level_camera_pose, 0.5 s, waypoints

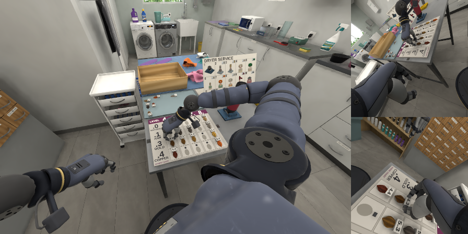R -23 518 344, 1 100 -5, -97 0 -25, 10, tips 16 28 124, 16 62 125, 7 45 63, -10 43 56, -22 42 50. L -243 442 136, 2 100 5, -48 5 -87, 18, tips 15 -23 124, 15 -70 125, 6 -44 75, -10 -40 66, -22 -39 59. Base. Head -43 46. Camera 552, 0 72 69, 100 0 0
R494630336501600495403500475010t500500500i500500500m500500500r500500500l500500500 L439610284502600505452505413018t500500500i500500500m500500500r500500500l500500500 B500500500 E500500

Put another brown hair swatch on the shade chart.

R494631336501600495403500475014t500497500i500503500l501499501 Lt500499500m500501500r500500499l501500501
